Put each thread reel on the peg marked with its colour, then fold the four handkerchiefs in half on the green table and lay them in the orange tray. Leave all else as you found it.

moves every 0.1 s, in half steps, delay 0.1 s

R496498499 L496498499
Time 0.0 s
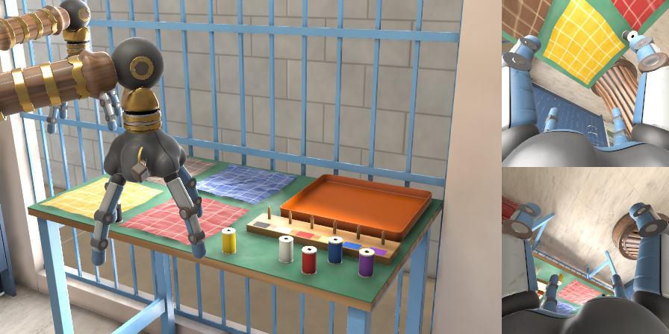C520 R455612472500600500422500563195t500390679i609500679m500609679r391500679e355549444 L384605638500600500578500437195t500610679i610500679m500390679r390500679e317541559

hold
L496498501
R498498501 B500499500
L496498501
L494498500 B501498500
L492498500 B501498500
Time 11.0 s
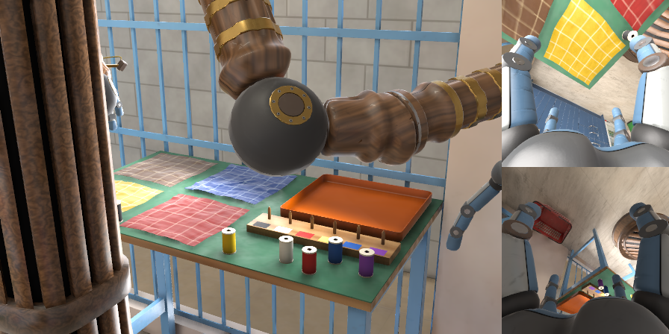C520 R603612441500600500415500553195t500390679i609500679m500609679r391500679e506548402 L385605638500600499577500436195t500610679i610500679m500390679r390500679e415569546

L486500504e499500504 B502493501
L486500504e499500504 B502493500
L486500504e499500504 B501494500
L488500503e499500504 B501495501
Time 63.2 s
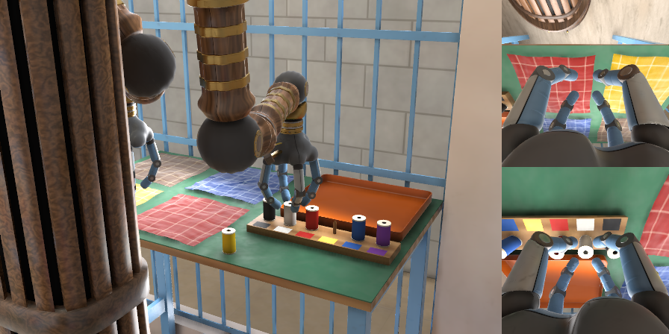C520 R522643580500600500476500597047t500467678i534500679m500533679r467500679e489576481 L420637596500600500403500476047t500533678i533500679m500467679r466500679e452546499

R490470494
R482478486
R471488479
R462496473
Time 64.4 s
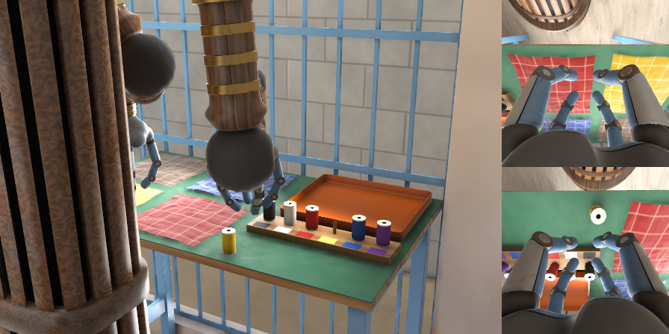C520 R493639559501600500476500597047t500467678i533500679m500533679r467500679e494576457 L420637596500600500403500476047t500533678i533500679m500467679r466500679e452546499

R449506466
R457512472
R469518479
R479522485
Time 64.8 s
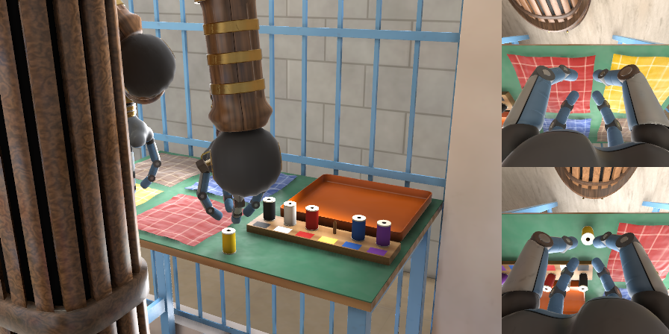C520 R485642554500600500476500597047t500467678i533500679m500533679r467500679e496575451 L420637596500600500403500476047t500533678i533500679m500467679r466500679e452546499

R487528491
R495534497
R498534499
R498530499
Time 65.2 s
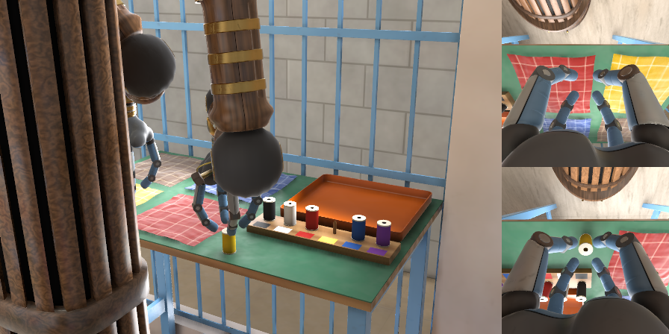C520 R484649553500600499476501597047t500467678i533500679m500533679r467500679e496575450 L420637596500600500403500476047t500533678i533500679m500467679r466500679e452546499

R500526500
R500522500
R498516499
R498510499
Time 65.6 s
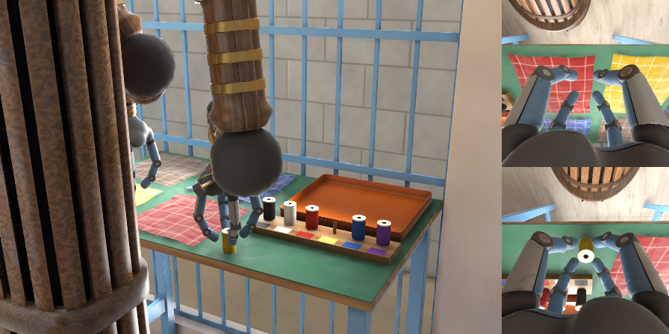C520 R484654553500600500476500597047t500467678i533500679m500533679r467500679e496575451 L420637596500600500403500476047t500533678i533500679m500467679r466500679e452546499

R498504499
hold
hold
Rt500504501i495500500m500495500r506500500
hold
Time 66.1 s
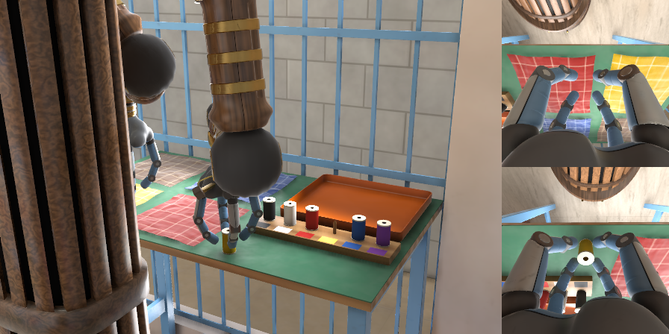C520 R484655553500600500476500597046t500467679i533500679m500532679r468500679e496575450 L420637596500600500403500476047t500533678i533500679m500467679r466500679e452546499

Rt500505500i495500500r506500500
Rt500506500i494500500m500495500r506500500
Rt500506500i495500500m500495500r506500500
Rt500505500i494500500m500495500r506500499
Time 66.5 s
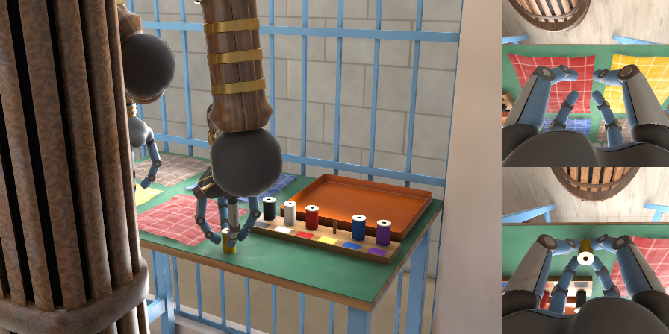C520 R484655553500600500476500597032t500475679i526500679m500526679r475500680e496575450 L420637596500600500403500476047t500533678i533500679m500467679r466500679e452546499

Rt500506500i494500500m500495500r507500499
Rt500503500i499500500m500499500r501500500
Rt500505497i493500496m500493496r508500496
Rt500509494i486500491m500486492r515500491
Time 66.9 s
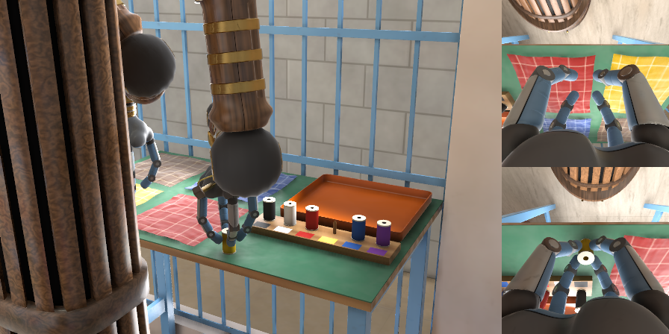C520 R484654553500600500476500597028t500478680i524500680m500525679r477500680e496575450 L420637596500600500403500476047t500533678i533500679m500467679r466500679e452546499

Rt500512493i481500489m500481490r520500489
Rm500483491r519500490
Ri482500491m500483491
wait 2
R498492501
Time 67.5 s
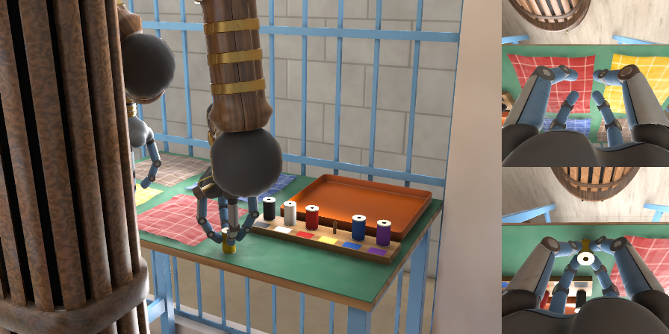C520 R484655553500600500476500597026t500478678i523500678m500523678r478500679e496575450 L420637596500600500403500476047t500533678i533500679m500467679r466500679e452546499

R498486501
R498478499
R499470498
R499464498
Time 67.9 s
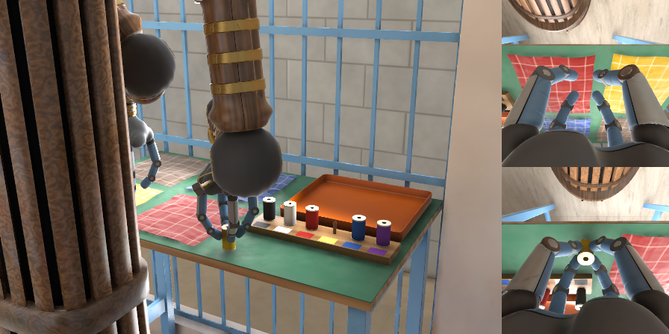C520 R484651553500600500476500597026t500478678i523500679m500523678r478500679e496575450 L420637596500600500403500476047t500533678i533500679m500467679r466500679e452546499

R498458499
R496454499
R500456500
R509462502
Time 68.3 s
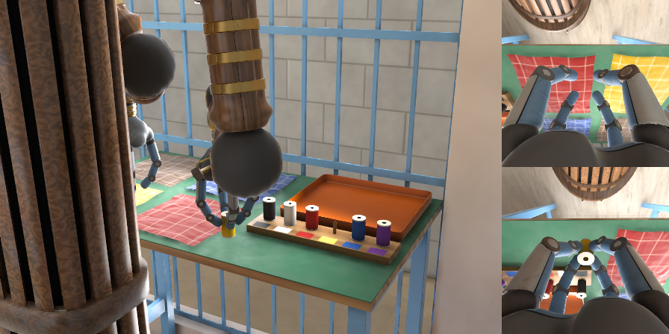C520 R484641553500600500476500597026t500478678i523500679m500523678r478500679e496574450 L420637596500600500403500476047t500533678i533500679m500467679r466500679e452546499

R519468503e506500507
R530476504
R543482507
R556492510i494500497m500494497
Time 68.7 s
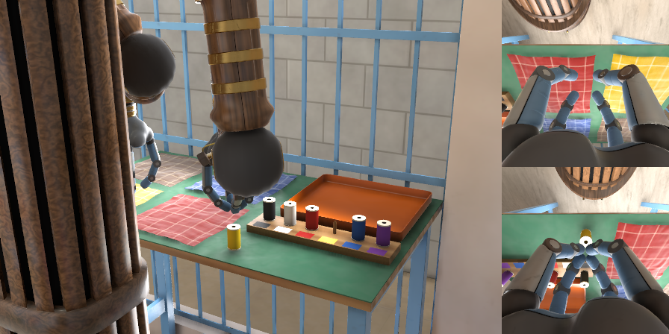C520 R490635554500600500476500597006t500487674i511500673m500512673r490500673e496575451 L420637596500600500403500476047t500533678i533500679m500467679r466500679e452546499

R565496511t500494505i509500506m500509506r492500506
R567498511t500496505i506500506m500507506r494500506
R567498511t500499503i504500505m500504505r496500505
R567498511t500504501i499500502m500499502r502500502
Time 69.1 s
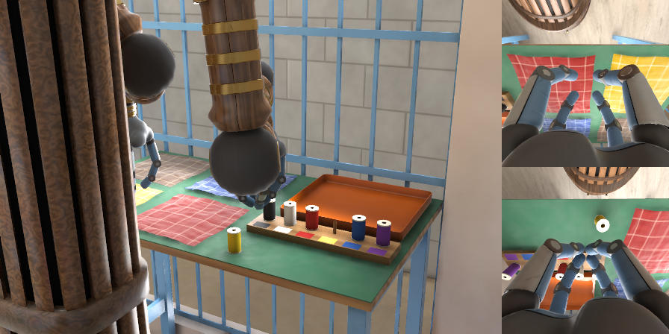C520 R507634557499600500476500597016t500483679i517500679m500519678r484500679e495575455 L420637596500600500403500476047t500533678i533500679m500467679r466500679e452546499

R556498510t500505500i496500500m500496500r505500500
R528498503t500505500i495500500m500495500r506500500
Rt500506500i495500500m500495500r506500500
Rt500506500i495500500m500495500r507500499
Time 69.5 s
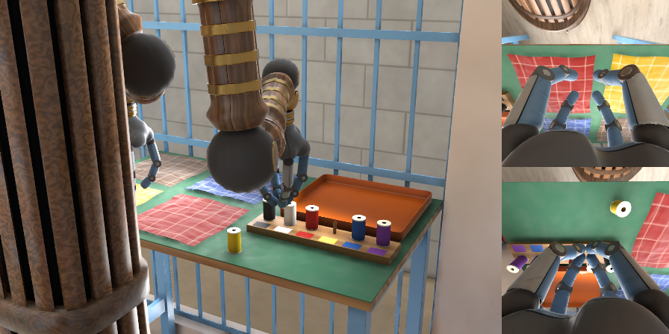C520 R515634558499600500476500597008t500488680i513500679m500515679r488500680e495576457 L421637596500600500403500476047t500533678i533500679m500467679r466500679e452546499

R498498499500500500500t500504499r504500498
R496500499t500494498i504500499m500503499r494499498
R489500499t500494496i510499499m500509499r489499498
R482502496t500485499i515500499m500514499r484499499
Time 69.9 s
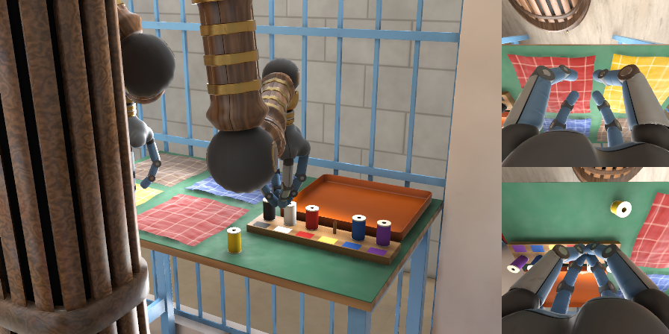C520 R514634558499600500476500597011t500485678i515500679m500516679r485500679e495576457 L420637596500600500403500476047t500533678i533500679m500467679r466500679e452546499

R478502496t500481501i518500500m500517500r482500500
R472504495t500485501i514500500m500513500r486500500
R465504495
R463506493
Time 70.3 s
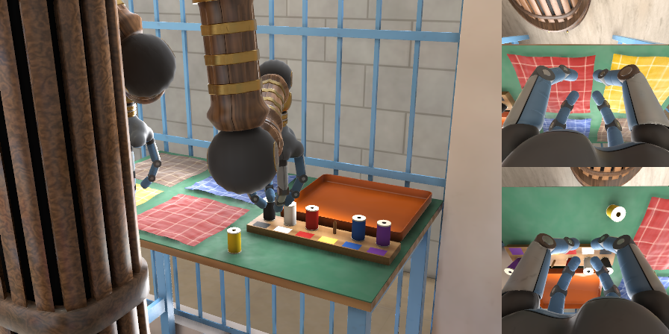C520 R509635557500600500476500597044t500468679i532500679m500532678r468500678e495575455 L420637596500600500403500476047t500533678i533500679m500467679r466500679e452546499

R463506493
R463504493
R464504495
R463506493
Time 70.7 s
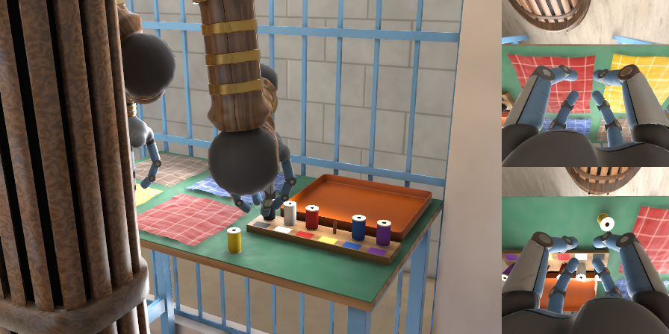C520 R501637556500600500476500597047t500467679i534500679m500534679r466500679e495575453 L420637596500600500403500476047t500533678i533500679m500467679r466500679e452546499

R463506493
R463506493502500499500
R463506493
R467508494
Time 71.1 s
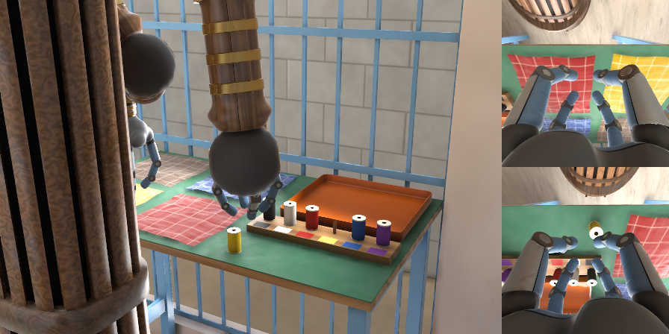C520 R493639555500600500476500597047t500467679i534500679m500534679r466500679e496575451 L420637596500600500403500476047t500533678i533500679m500467679r466500679e452546499

R472512495
R478518496
R482520496
R489524499
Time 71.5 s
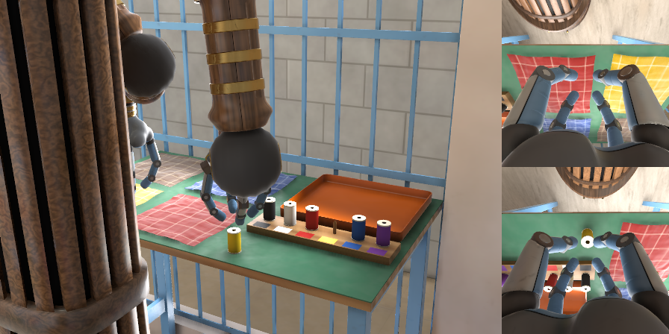C520 R488642554500600500476500597047t500467679i534500679m500534679r466500679e496574450 L420637596500600500403500476047t500533678i533500679m500467679r466500679e452546499

R496530499
R498532499
R498532499
R499528498
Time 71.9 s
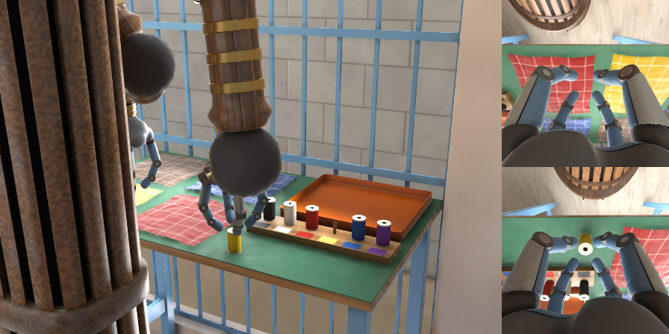C520 R487649554500600500476500597047t500467679i534500679m500534679r466500679e496574450 L420637596500600500403500476047t500533678i533500679m500467679r466500679e452546499

R499524498
R498518499
R498512499
R498506501
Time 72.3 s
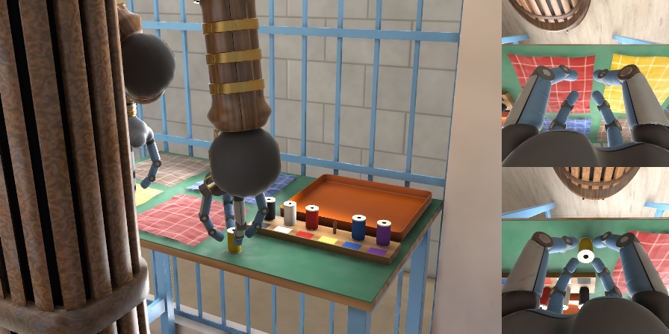C520 R487654554500600500476500597047t500467679i534500679m500534679r466500679e495575450 L420637596500600500403500476047t500533678i533500679m500467679r466500679e452546499

hold
hold
Rt500503500i496500500m500497500r503500500
Rt500505500i495500500m500496500r504500500
Rt500505500i495500500m500496500r504500500
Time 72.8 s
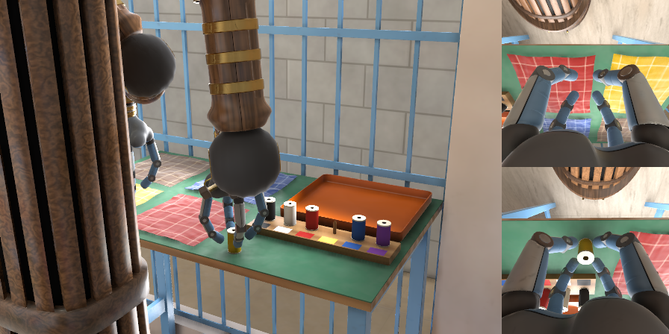C520 R487655554500600500476500597043t500469679i531500679m500532679r468500679e495575450 L420637596500600500403500476047t500533678i533500679m500467679r466500679e452546499

Rt500505500i495500500m500495500r505500500
Rt500505500i495500500m500495500r505500500
Rt500505500i495500500m500495500r505500500
Rt500505500i494500500m500495500r505500500
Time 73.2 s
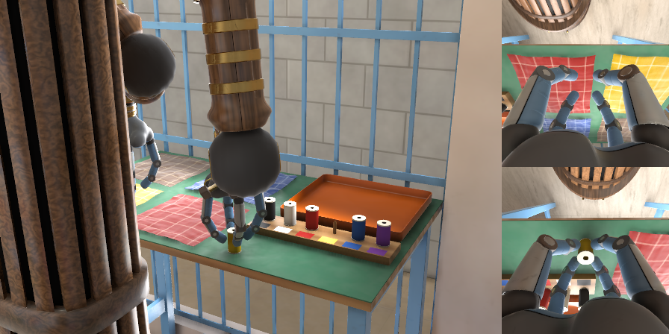C520 R487655554500600500476500597032t500475679i526500679m500527679r473500679e495575450 L420637596500600500403500476047t500533678i533500679m500467679r466500679e452546499

Rt500505500i494500500m500495500r505500500
Rt500500499i499500499m500499500r505500500
Rt500504498i493500497m500494497r505500498
Rt500511494i483500491m500484491r515500492
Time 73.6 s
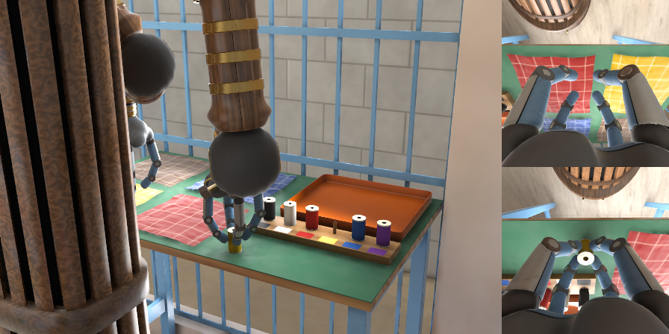C520 R487654554500600500476500597029t500477679i524500680m500525680r477500680e495575450 L420637596500600500403500476047t500533678i533500679m500467679r466500679e452546499

Rt500517491i475500486m500476487r522500487
Rt500513493i480500489m500481490r518500490
Rr517500490
hold
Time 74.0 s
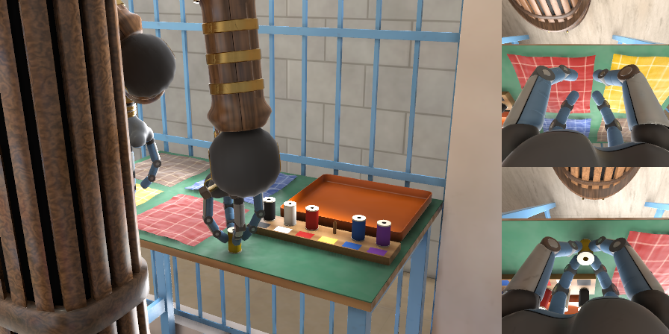C520 R487655554500600500476500597025t500478678i522500679m500523678r478500679e495575450 L420637596500600500403500476047t500533678i533500679m500467679r466500679e452546499

hold
R498492499
R498486499
R498478499
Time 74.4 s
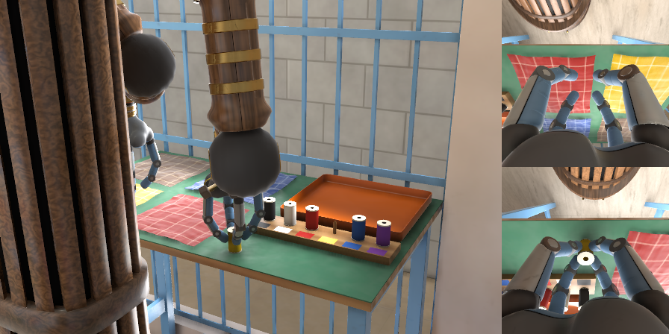C520 R487653554500600500476499597025t500478678i522500679m500523678r478500678e495574450 L420637596500600500403500476047t500533678i533500679m500467679r466500679e452546499

R498470499
R498462499
R498458501
R498456501t500514493i479499489m501481490r518500490e505500505
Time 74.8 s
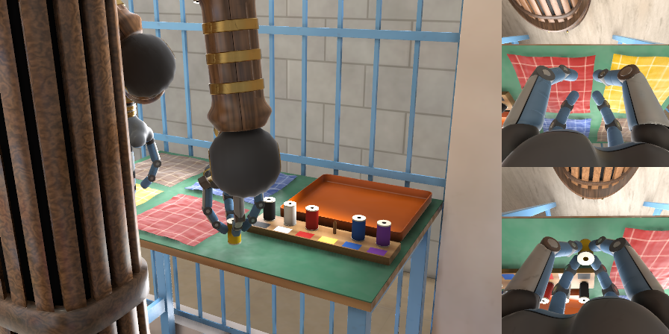C520 R487646554500600501476499597025t500478678i522500679m500523678r478500678e495574450 L420637596500600500403500476047t500533678i533500679m500467679r466500679e452546499

R500456500t500513494i481499490m501482491r517500491
R508462500
R515468502t500514492i478499488m501479489r520500489
R526476503t500513493i480499489m501482490r517500490
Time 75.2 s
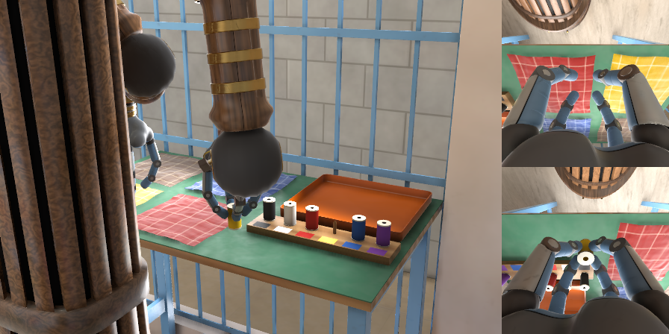C520 R489638554500600501476499597025t500478679i523500679m500523679r478500678e496574450 L420637596500600500403500476047t500533678i533500679m500467679r466500679e452546499

R537482507
R546490508
R554496508
R556498510
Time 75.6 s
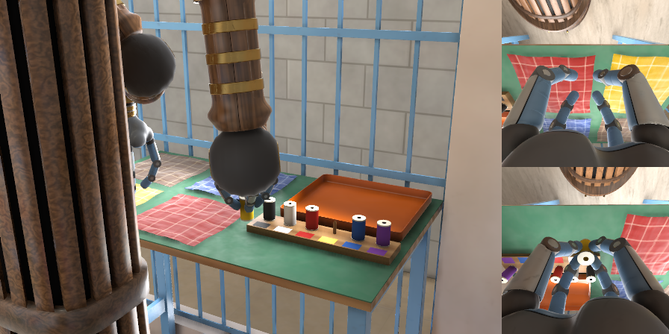C520 R498634556500600500476500597025t500479679i523500679m500523678r478500678e495575452 L420637596500600500403500476047t500533678i533500679m500467679r466500679e452546499

R556498510499500498500
R556498510
R556498510
R558498509
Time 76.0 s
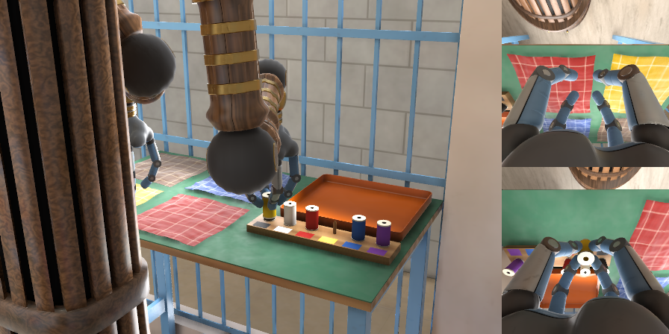C520 R513634559500600500476500597025t500479679i523500679m500523678r478500678e494575457 L420637596500600500403500476047t500533678i533500679m500467679r466500679e452546499

R558498509
R556498510i479500489m500481490r518500491
R556498508
R556498510i480500489m500482490r517500491
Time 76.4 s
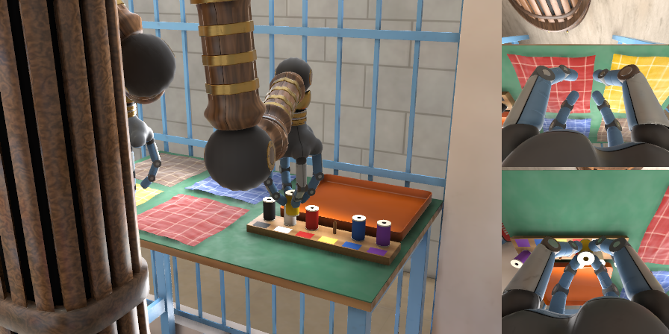C520 R525634560499600500476500597025t500479679i522500679m500523678r478500678e493576463 L420637596500600500403500476047t500533678i533500679m500467679r466500679e452546499

R558496509
R556496510i479499489m501481490r518500490
R555498510t500515492i477499487m501478488r521500488
R548498508t500517490i474499484m501476486r523500486
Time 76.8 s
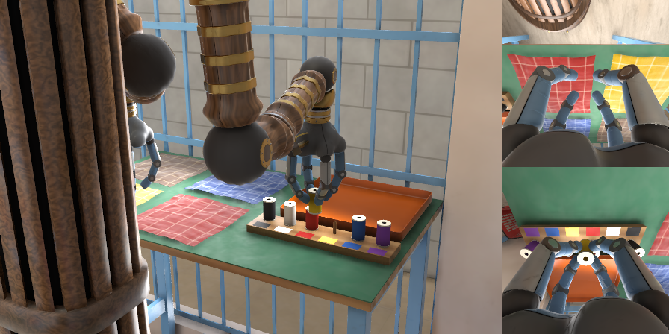C520 R540634563499600500476500597025t500479679i522500679m500523678r478500678e492576471 L420637596500600500403500476047t500533678i533500679m500467679r466500679e452546499

R539498506t500518490i473499484m501475486r524500486
R528504503t500515491i476499486m501478487r521500488
R519510501t500512493i481499489m501482490r517499491
R509512502
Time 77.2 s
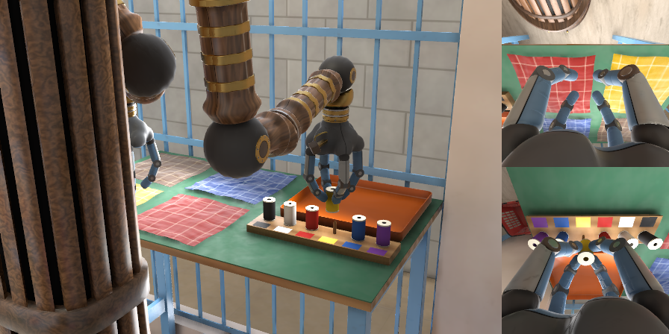C520 R547635564500600500476500597025t500479678i522500679m500523678r478500678e492576476 L420637596500600500403500476047t500533678i533500679m500467679r466500679e452546499

R500512500m501482491
R498512499i480500489
R498510499
hold
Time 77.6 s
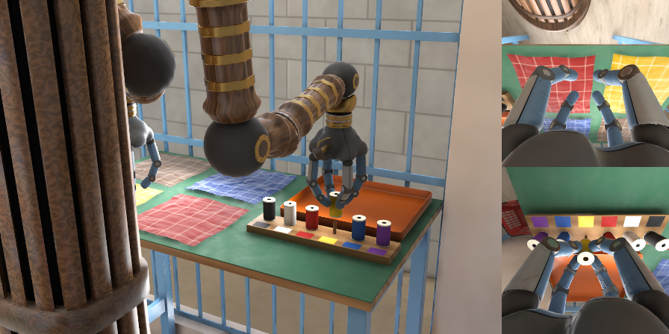C520 R548638564500600500476500597025t500478678i522500679m500523678r478500678e492576476 L420637596500600500403500476047t500533678i533500679m500467679r466500679e452546499

hold
R496498501
hold
hold
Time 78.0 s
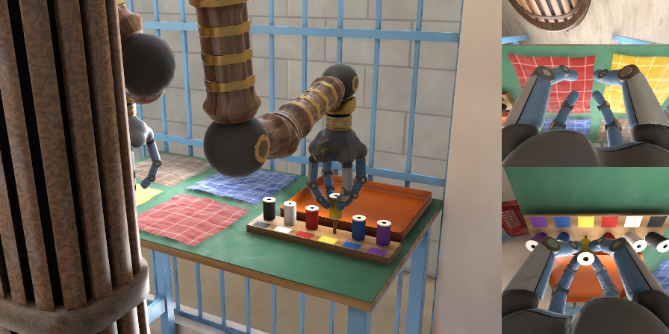C520 R548639564500600500476500597025t500478678i522500679m500523678r478500678e492576476 L420637596500600500403500476047t500533678i533500679m500467679r466500679e452546499

hold
R498500499
R498502499
R496506499
R496508499
R496510499
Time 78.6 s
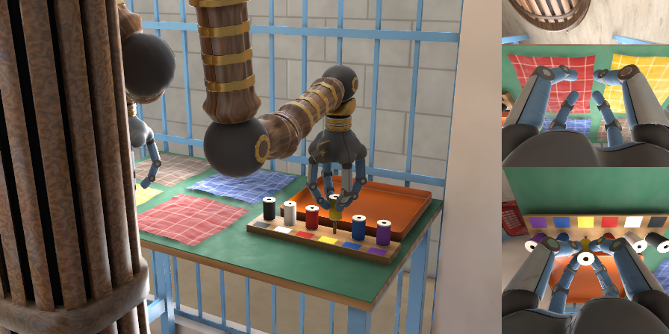C520 R547640564500600500476500597025t500478678i522500679m500523678r478500678e492576476 L420637596500600500403500476047t500533678i533500679m500467679r466500679e452546499

R498510499
R498510499
R498508499
R498510499
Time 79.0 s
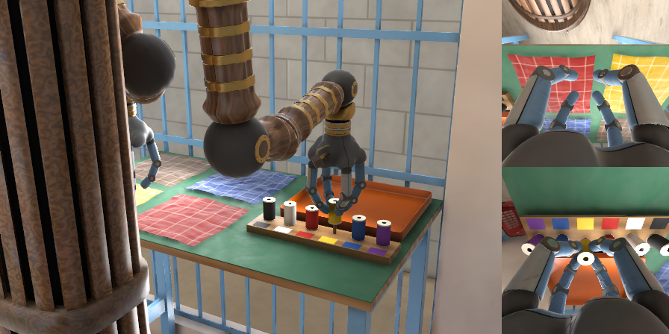C520 R547643564500600500476500597025t500478678i522500679m500523678r478500678e492576476 L420637596500600500403500476047t500533678i533500679m500467679r466500679e452546499

R498512499
R498514499
R498516499
R498516499
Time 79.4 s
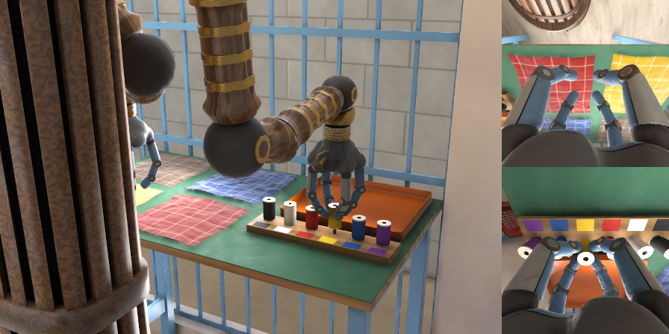C520 R547646564500600500476500597025t500478678i522500679m500523678r478500678e492576476 L420637596500600500403500476047t500533678i533500679m500467679r466500679e452546499

R498516501
R498512501
R498506499
R498502499
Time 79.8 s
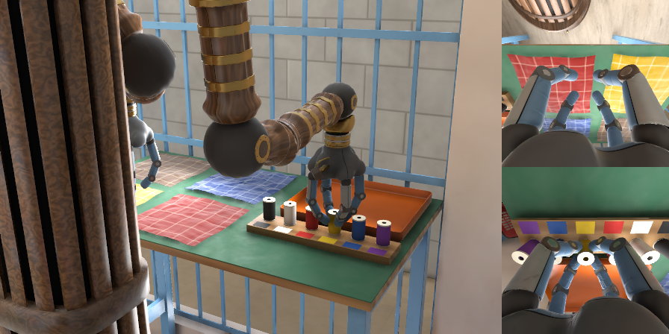C520 R547650564500600500476500597025t500478678i522500679m500523678r478500678e492576476 L420637596500600500403500476047t500533678i533500679m500467679r466500679e452546499

hold
hold
Rt500506497i490500495m500491496r509500496
Rt500499500i499500500m500499500r501500500
Ri501500500m500501500r499500500
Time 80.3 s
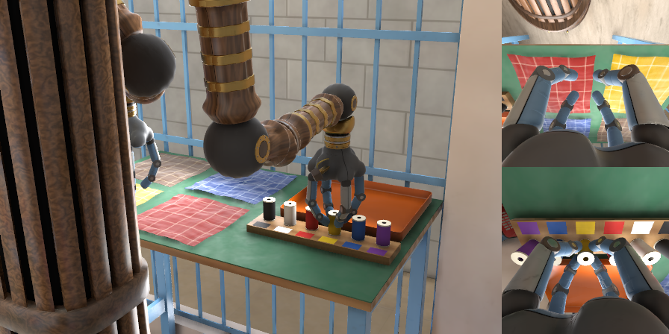C520 R547650564500600500476500597026t500478678i523500679m500523679r477500678e492576476 L420637596500600500403500476047t500533678i533500679m500467679r466500679e452546499

Rt500499500i501500500m500502500r499500500
Rt500499499i502500499m500502499r498500499
Rt500498499i503500499m500503499r498500499
Rt500491500i510500500m500508500r491500500
Ri509500500
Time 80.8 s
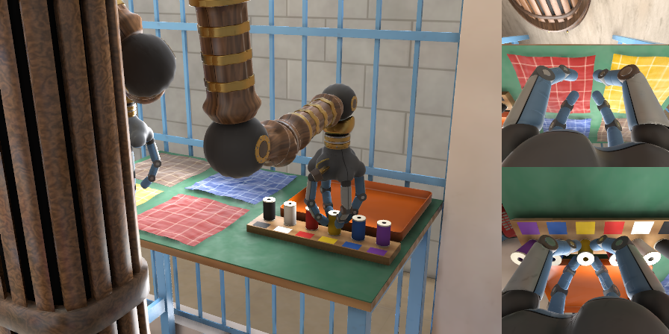C520 R547650564500600500476500597036t500473678i528500679m500528678r473500678e492576476 L420637596500600500403500476047t500533678i533500679m500467679r466500679e452546499

Rt500493501
Ri502500500
hold
hold
R498490499
